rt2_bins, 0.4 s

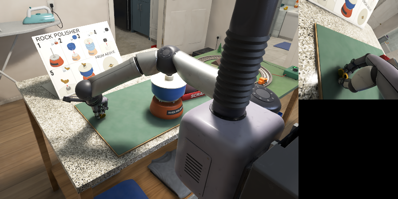R 575 35 903, 0 0 -100, 62 -78 0, 11, tips 13 27 104, 20 50 105, 6 52 105, -8 34 50. Base. Camera -136 346 1471, 66 -53 -54, -61 -79 3

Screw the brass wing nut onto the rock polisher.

0 126 124 143 128 128 135 255 128 128 128 128 128 128 128 128 128 128 129 126 128 128 128
